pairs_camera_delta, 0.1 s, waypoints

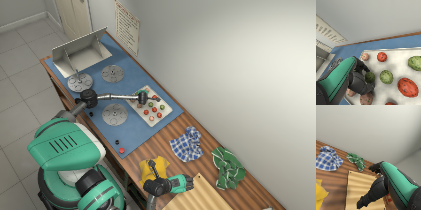R 96 374 1025, 10 45 89, 95 -29 5, 96, tips 15 -12 123, 21 106 124, 4 106 125, -13 107 122, -28 104 102. L -97 -32 1547, -12 51 85, -6 85 -52, 18, tips 15 -24 125, 15 -71 125, 7 -43 67, -9 -40 59, -21 -39 54. Base. Camera 1354, 13 -51 -85

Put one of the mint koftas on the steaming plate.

R: position x=+0 y=-1 z=+0 rotation rx=+0.1 ry=-0.1 rz=-0.4 thumb thumb_x=+0 thumb_y=+0 thumb_z=+0 | L: position x=-4 y=-11 z=-12 rotation rx=+0.1 ry=-0.2 rz=-0.4 grip=-14 thumb thumb_x=+1 thumb_y=-7 thumb_z=-2 index index_x=+1 index_y=+7 index_z=-2 middle middle_x=+0 middle_y=+0 middle_z=-2 ring ring_x=+0 ring_y=-1 ring_z=-2 little little_x=+0 little_y=-1 little_z=-2 | base forward=+0 left=+0 turn_left=+0.0
